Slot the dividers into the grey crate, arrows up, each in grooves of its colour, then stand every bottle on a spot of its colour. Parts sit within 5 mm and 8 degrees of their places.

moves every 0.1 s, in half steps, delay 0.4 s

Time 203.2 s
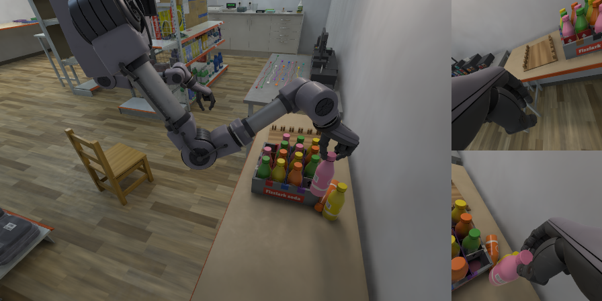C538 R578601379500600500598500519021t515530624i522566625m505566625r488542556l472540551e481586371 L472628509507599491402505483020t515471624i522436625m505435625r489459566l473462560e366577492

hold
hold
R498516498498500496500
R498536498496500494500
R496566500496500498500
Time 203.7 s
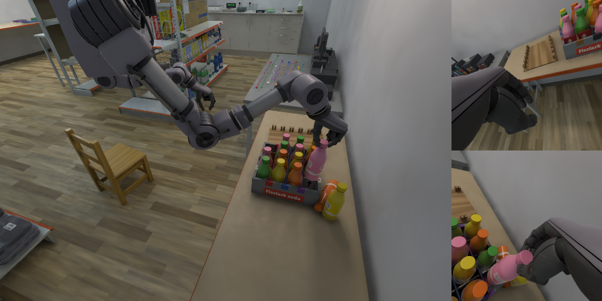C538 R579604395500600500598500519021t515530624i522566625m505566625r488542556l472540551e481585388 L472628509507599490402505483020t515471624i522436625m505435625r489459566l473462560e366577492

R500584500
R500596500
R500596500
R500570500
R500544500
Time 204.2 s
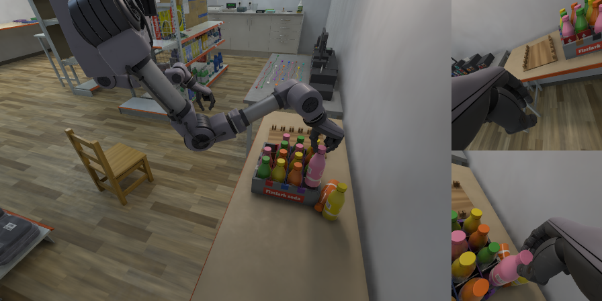C538 R579612395502600498598499519021t515530624i522566625m505566625r488542556l472540551e478587388 L472628509507599490402505483020t515471624i522436625m505435625r489459566l473462560e366577492

R500518498500500498500
hold
R500502500
hold
Rt504523492i499487496m500488495
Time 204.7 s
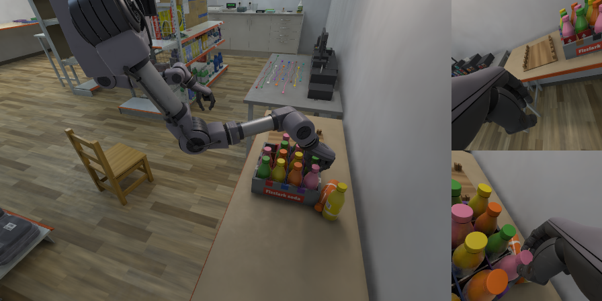C538 R579632395502600498598499519021t515530624i522566625m505566625r488542556l472540551e474588387 L472628509507599490402505483020t515471624i522436625m505435625r489459566l473462560e366577492

R498500500t501508498i500496499m500496499
R498498500t500499500i500501500m500501500
R500498500
Ri500501500m500501500
R500498500t500500499m500501500
R500498500t500498500i500503500m500503500
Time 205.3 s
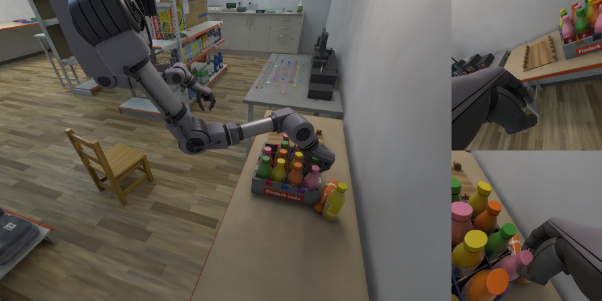C538 R579633395502600498598498519022t515529624i522567625m505566625r488542556l472540551e474588386 L472628509507599490402505483020t515471624i522436625m505435625r489459566l473462560e366577492

Rt500492500i501507500m500507500r500499503l500499502
Rr500499505l500499504
Ri500503500r500499505l500499504
R500498500i500499500m500500499r500499505l500499505
R500478500m500499500r500499505l500499504
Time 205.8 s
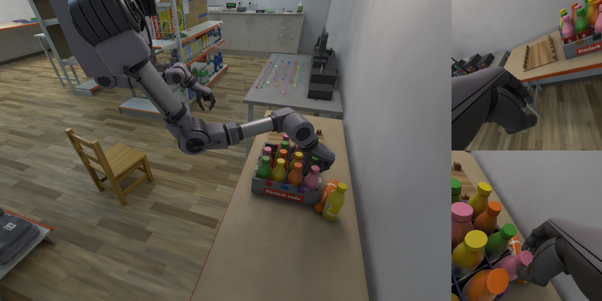C538 R579632395502600497598498519029t515526624i523570625m505570626r488542556l472540551e474589386 L472628509507599490402505483020t515471624i522436625m505435625r489459566l473462560e366577492

R500456496500498500500l500499504
R497452478500496500500
R489460455500492500500
R481480423500488502500
R476494397500482502500
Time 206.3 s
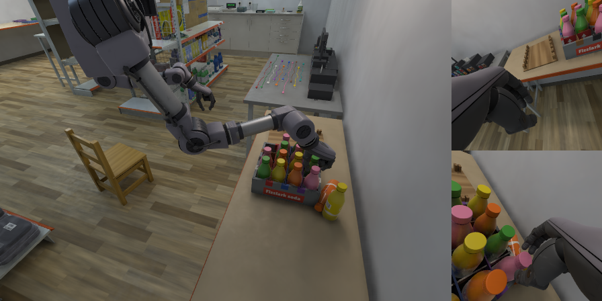C538 R579629395502600498598498519039t515520624i523574626m505574625r489540565l473538558e474588387 L472628509507599490402505483020t515471624i522436625m505435625r489459566l473462560e366577492

R473498381502480502500
R473498379502478502500
R473500377502478500500
R473500377502478500500
R471500380502480502500
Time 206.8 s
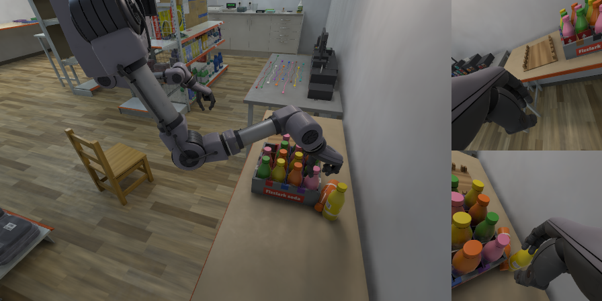C538 R575623377502600498595499530039t515519624i523574625m505574625r489540566l473538560e473590371 L472628509507599490402505483020t515471624i522436625m505435625r489459566l473462560e366577492

R473500379502480502500
R473500377502480502500
R473500381500480502500
R473500383500480502500
R473500387502480502500
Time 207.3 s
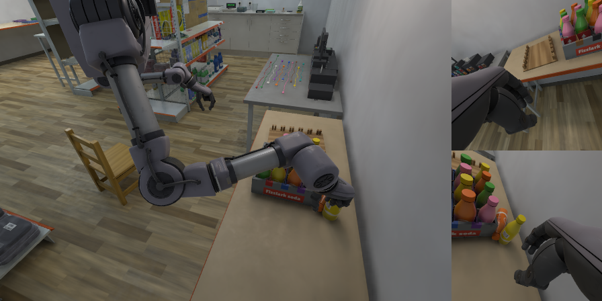C538 R567623345501600499588499548039t515519624i523574625m505574625r489540566l473538560e466580333 L472628509507599490402505483020t515471624i522436625m505435625r489459566l473462560e366577492

R478498405502484500500
R484498435502490500500
R492500468500494500500
hold
R500500500
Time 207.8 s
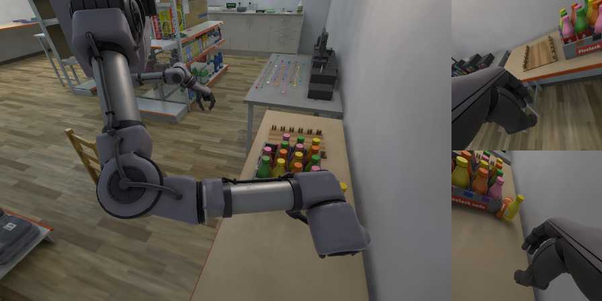C538 R560622314500600500577500563039t515519624i523574625m505574625r489540566l473538560e464560309 L472628509507599490402505483020t515471624i522436625m505435625r489459566l473462560e366577492

hold
hold
hold
hold
R498502502
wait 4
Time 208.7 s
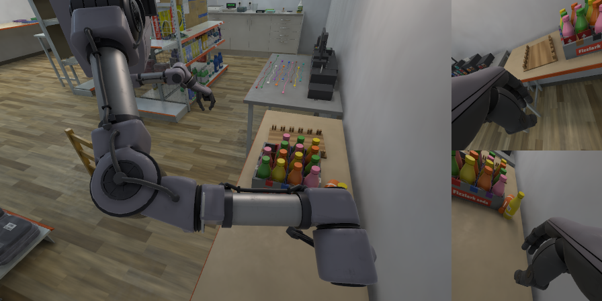C538 R559622308501600500575500566039t515519624i523574625m505574625r489540566l473538560e465556306 L472628509507599490402505483020t515471624i522436625m505435625r489459566l473462560e366577492

B499499507
B497497519
B495493535
B493490548
B491488559
B490487567
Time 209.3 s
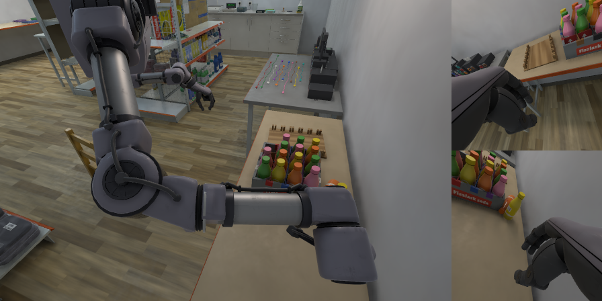C538 R560623309501600500574500567039t515519624i523574625m505574625r489540566l473538560e465556306 L471628509507599490402505482020t515471624i522436625m505435625r489459566l473462560e366577491

B490486572
B489485574
B489485572
B490486569
B492488559
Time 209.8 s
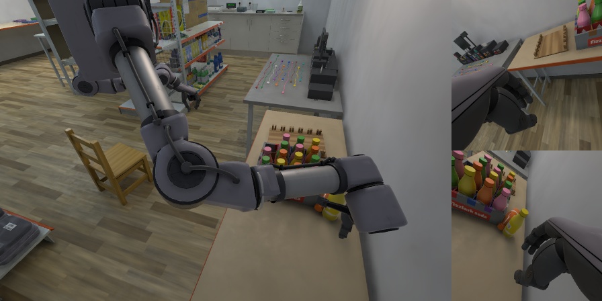C538 R578623334500600500559500581039t515519624i523574625m505574625r489540566l473538560e484556311 L451628511509599492407505462020t515471624i522436625m505435625r489459566l473462560e353577474

B493490549
B495493535
B497496521
hold
hold
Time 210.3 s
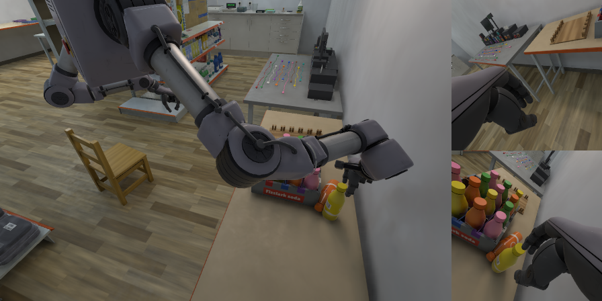C538 R594622367500600500537500593039t515519624i523574625m505574625r489540566l473538560e509556322 L427628508511599494420505441020t515471624i522436625m505435625r489459566l473462560e340577447

hold
hold
hold
R500526502
R500552502t500501500i500498500m500498500
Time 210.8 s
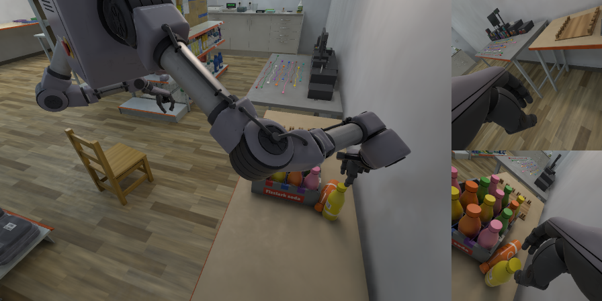C538 R596623374500600500532500595039t515519624i523574625m505574625r489540566l473538560e515556326 L422628506511599495423505437020t515471624i522436625m505435625r489459566l473462560e338577439

R498556504t500504500i499495500m500495500
R500544502i499495500m500495500
R500524500t500504500i499494500m500495500
R500510500t500504500i499494500m500495500
Ri499494500m500494500
R500500500500500502500t500504500i499494500m500494500
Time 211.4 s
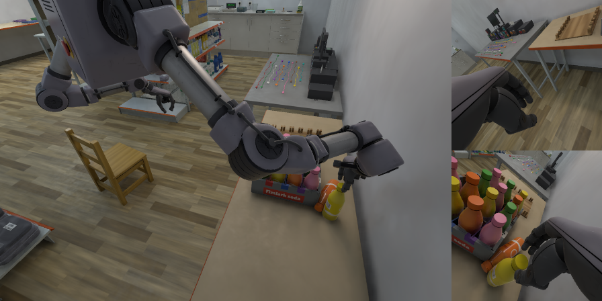C538 R596631375500600500532499595036t515521624i523571626m505572626r489540566l473538560e515561332 L422628506511599495423505437020t515471624i522436625m505435625r489459566l473462560e338577439

Rt500505499i500497499m500497499
Rt502518495i499492497m500493496r500500498l500500498
Rt503530490i499487495m500488494r500500497
Rt503532488i499485494m500486493l500500497
Rt503532488i499483494m500484493r500500497
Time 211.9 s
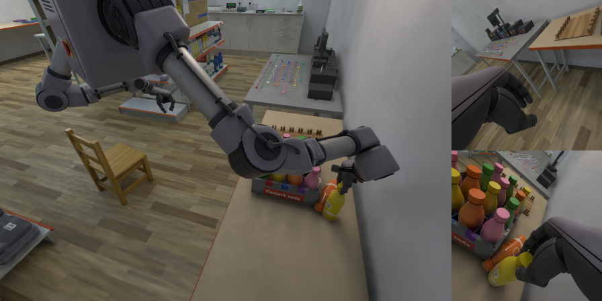C538 R596634375500600500532500595025t515524624i522563626m505564626r489540566l473538560e515563334 L422628506511599495423505437020t515471624i522436625m505435625r489459566l473462560e338577439

Rr500500497l500500498
R502498498t504531488l500500498
R504496496r500501497l500500498
hold
Rr500501497l500501498
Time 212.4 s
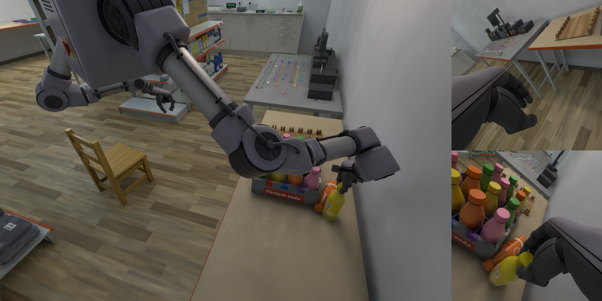C538 R596634374500600500532500595021t514527624i522563625m505564625r489540562l473538557e515563334 L422628506511599495423505437020t515471624i522436625m505435625r489459566l473462560e338577439

hold
hold
R500488502t505531488r500501499l500501498
R500472502
R502440500
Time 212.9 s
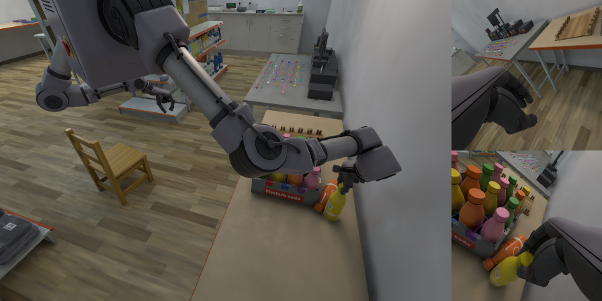C538 R596634374500600500532500595021t514527624i522563625m505564625r488541558l473538554e515563334 L422628506511599495423505437020t515471624i522436625m505435625r489459566l473462560e338577439

R502410498
R502384498
R500376500
R500374502500498500500
R499386510
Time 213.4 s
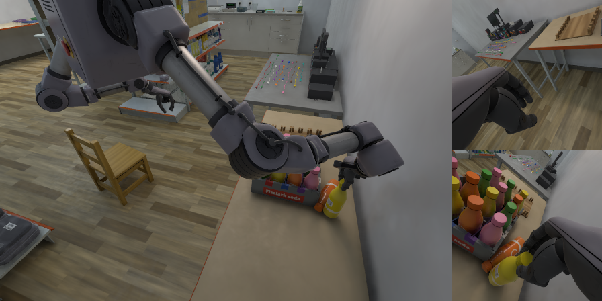C538 R596628374500600500532500595021t515527624i522563625m505564625r488543556l472539551e515560330 L421628506511599495423505437020t515471624i522436625m505435625r489459566l473462560e338577439

R490408537500496500500
R478434565502492502500
R465466592502488502500
R458484611500486500500
R449494621500484500500
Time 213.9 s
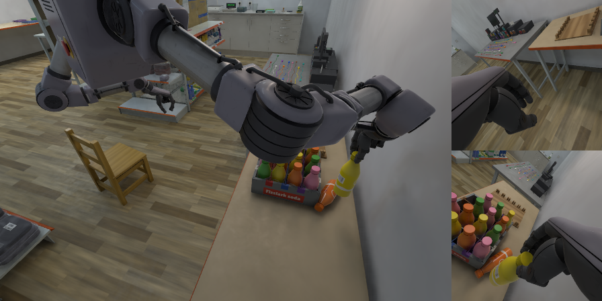C538 R596597375500600500532500595021t515527624i522563625m505564625r488543556l472539551e520532316 L422628506511599495423505437020t515471624i522436625m505435625r489459566l473462560e338577439

R443496620500484500500
R432498610500484500500
R420498603500484500500
R411498593500484500500
R407498586500484500500
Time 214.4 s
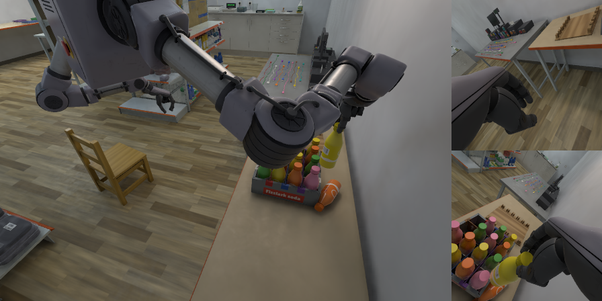C538 R586588399500600500521500598021t515527624i522563625m505564625r488543556l472539551e520548325 L422628506510599495423505437020t515471624i522436625m505435625r489459566l473462560e338577439

R400500578500484500500
R398498572500486500500
R415498557500488502500
R440498540500492502500
R473498518
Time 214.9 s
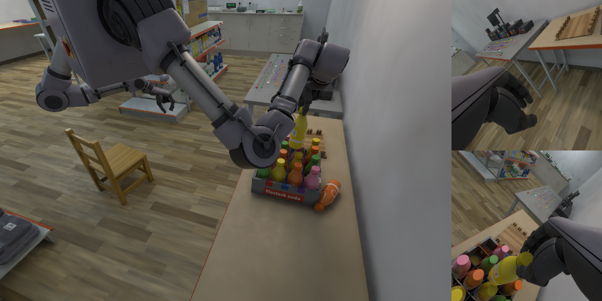C538 R565587426500600500507500600021t515527624i522563625m505564625r488543556l472539551e514572350 L422628506510599495423505437020t515471624i522436625m505435625r489459566l473462560e338577439

R490500505
hold
hold
hold
hold
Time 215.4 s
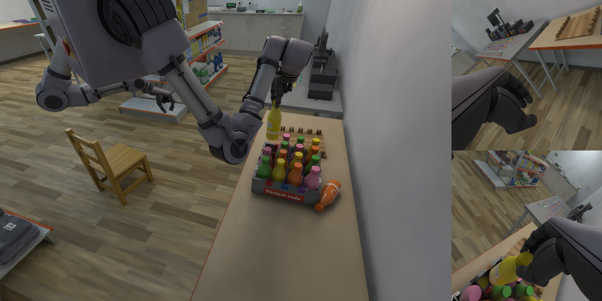C538 R546587439500600500498500600021t515527624i522563625m505564625r488543556l472539551e501585370 L422628506510599495423505437020t515471624i522436625m505435625r489459566l473462560e338577439

hold
R502500502
hold
hold
hold
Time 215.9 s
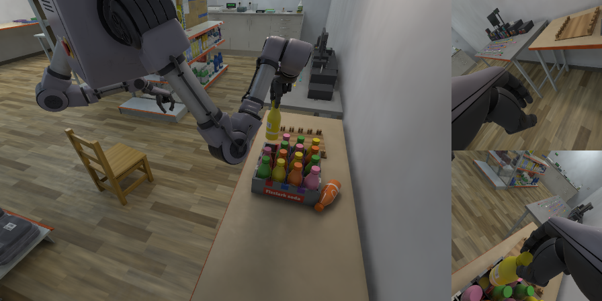C538 R546588439500600500498500600021t515527624i522563625m505564625r488543556l472539551e501586370 L422628506511599495423505437020t515471624i522436625m505435625r489459566l473462560e338577439

R496520500
R494548502498500500500
R494578502
R498598500
R500606498
